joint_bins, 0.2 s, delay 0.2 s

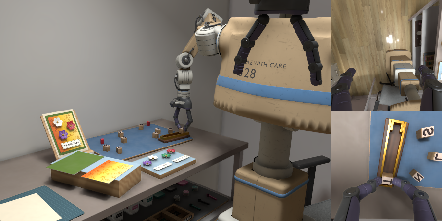R joints 69 144 -132 124 -33 -11 144, -92 -514 55, 0 0 -100, 5 -100 0, 18, tips 0 -17 146, 0 18 146. L joints 142 -3 -147 57 -83 72 -144, 440 212 437, 0 0 -100, 0 -100 0, 126, tips 0 75 146, 0 -74 147. Torso joints 549. Base. Camera 975 509 511, -66 -71 -25, -73 68 2

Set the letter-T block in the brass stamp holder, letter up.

126 125 124 127 134 128 128 7 128 128 128 128 128 128 128 127 127 128 128 129 128 255 128 128 128 128 128 128 127 128 128 128
